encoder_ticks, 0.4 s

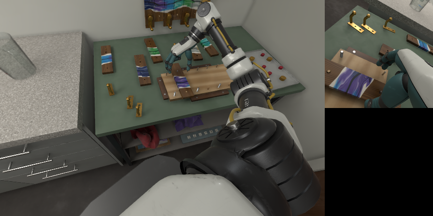R joints 30 60 85 99 -104 -51, 422 -445 72, -19 12 -97, 44 90 3, 76, tips 15 1 124, 24 93 126, 6 92 125, -10 41 60, -22 40 55. Torso joints 293. Base. Head -39 54. Camera 84 -51 528, 40 -36 -84, -62 -78 5
2391,2726,3012,3174,866,1470,76,15,1,124,24,93,126,6,92,125,-10,41,60,-22,40,55,293,0,0,2048,1610,2662

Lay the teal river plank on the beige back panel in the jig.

2348,2735,3110,3082,1076,1766,77,15,1,124,24,93,126,6,93,125,-10,41,64,-21,39,58,292,0,0,2048,1610,2662
